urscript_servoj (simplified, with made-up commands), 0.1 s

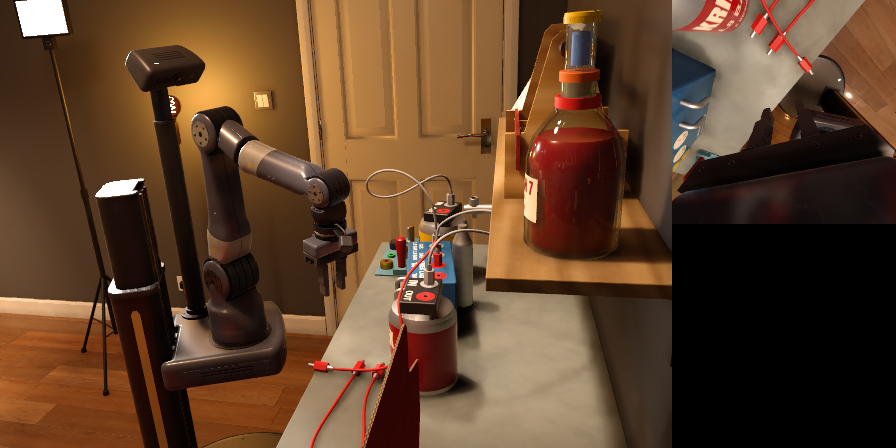R joints 48 9 92 2 82 11, 288 -248 178, -2 7 -100, -86 -51 -2, 33. Torso joints 398. Base. Camera 171 -1407 733, 11 94 -34, 99 -14 -8
servoj([0.8463, 0.1623, 1.6110, 0.0295, 1.4387, 0.1842])
rq_move(178)
set_torso([0.398])
set_base([0.000, 0.000, 0.0000])

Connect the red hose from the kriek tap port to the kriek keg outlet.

servoj([0.8747, 0.2076, 1.6699, -0.0114, 1.3167, -0.0623])
